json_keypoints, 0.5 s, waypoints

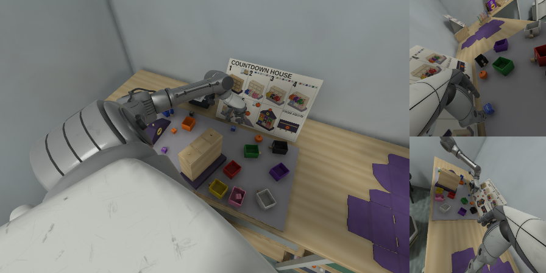R 570 -190 331, 0 0 -100, 26 96 0, 104, tips 9 -10 133, 25 112 135, 6 113 135, -11 113 131. L 600 445 76, 0 0 -100, -61 80 0, 19, tips 15 -26 134, 16 -76 135, 7 -47 80, -11 -43 71. Base. Head 51 53. Camera 103 59 761, 38 47 -80, 78 -63 0
{"right": {"points": [570.0, -190.2, 451.0, 553.4, -249.7, 331.0, 586.0, -130.4, 331.0], "thumb": [8.7, -10.1, 133.0], "index": [24.9, 112.4, 134.9], "middle": [6.5, 112.8, 135.3], "ring": [-11.4, 113.2, 131.3]}, "left": {"points": [599.7, 445.2, 196.5, 587.9, 460.8, 76.5, 611.5, 429.8, 76.4], "thumb": [14.5, -25.9, 133.9], "index": [16.3, -75.7, 135.3], "middle": [6.6, -46.5, 80.0], "ring": [-10.6, -43.3, 71.0]}, "base": [0.0, 0.0, 0.000], "head": [0.889, 0.919]}

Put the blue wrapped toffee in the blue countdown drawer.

{"right": {"points": [570.0, -190.2, 451.0, 553.4, -249.8, 331.0, 586.0, -130.5, 331.0], "thumb": [8.8, -9.9, 133.1], "index": [24.9, 112.2, 134.9], "middle": [6.5, 112.7, 135.4], "ring": [-11.4, 113.0, 131.4]}, "left": {"points": [598.9, 445.2, 160.3, 587.8, 461.4, 40.3, 610.0, 429.4, 40.2], "thumb": [14.7, -25.7, 133.9], "index": [16.2, -75.0, 135.2], "middle": [6.7, -46.8, 79.5], "ring": [-10.6, -43.5, 71.0]}}
